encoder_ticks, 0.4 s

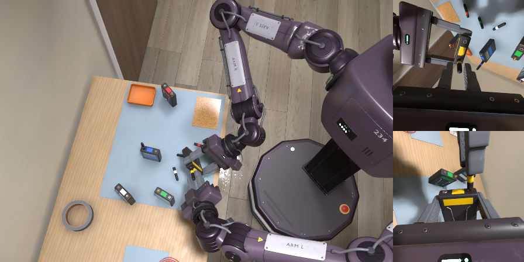R joints 62 71 -96 134 9 -76 -148, 497 -236 171, 83 -22 -52, 30 -60 74, 64. L joints 97 3 -122 62 1 53 -55, 526 -195 222, -33 -79 -52, 82 3 -57, 20. Torso joints 721. Camera 686 40 1302, -22 -30 -93, -81 58 0
2750,2851,951,3576,2152,1181,362,64,3157,2083,661,2754,2058,2655,1421,20,721

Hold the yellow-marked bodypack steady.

2752,2852,949,3577,2152,1181,362,55,3105,2101,802,2741,1813,2642,1833,20,721
